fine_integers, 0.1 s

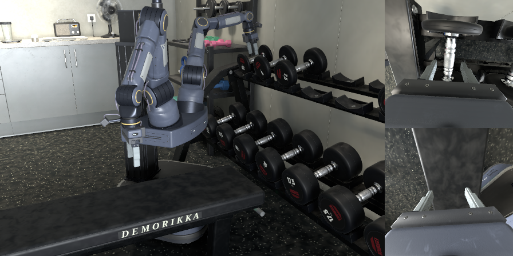R 139 -559 617, 0 0 -100, -70 71 0, 79. L 270 703 852, 19 18 -96, 70 -71 0, 60. Camera 763 -1534 1096, -36 88 -31, 93 37 -2
13941,-55884,61658,-11881,29079,37,7940,27046,70339,85162,-27917,-11494,-3749,6000

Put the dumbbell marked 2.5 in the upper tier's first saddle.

13942,-55891,61670,-11880,29073,67,7940,25237,68527,89891,-27909,-11488,-3725,6000
